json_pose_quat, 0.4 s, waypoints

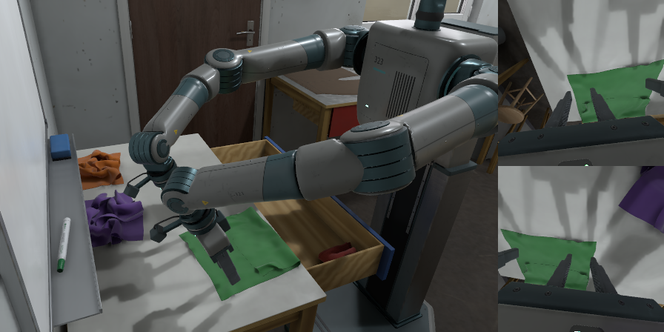R 664 -55 836, -37 -2 -93, 7 -100 -1, 46. L 645 133 836, -37 -2 -93, 7 -100 0, 46. Base. Camera 911 714 1469, -40 -77 -49, -90 44 5
{"right": {"position": [0.664, -0.055, 0.836], "rotation": [0.004, 0.981, 0.033, -0.189], "gripper": 0.046}, "left": {"position": [0.645, 0.133, 0.836], "rotation": [0.006, 0.982, 0.033, -0.188], "gripper": 0.046}, "base": [0.000, 0.000, 0.000]}

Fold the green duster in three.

{"right": {"position": [0.674, -0.055, 0.795], "rotation": [0.007, 0.976, 0.037, -0.215]}, "left": {"position": [0.655, 0.132, 0.796], "rotation": [0.010, 0.976, 0.037, -0.215]}}
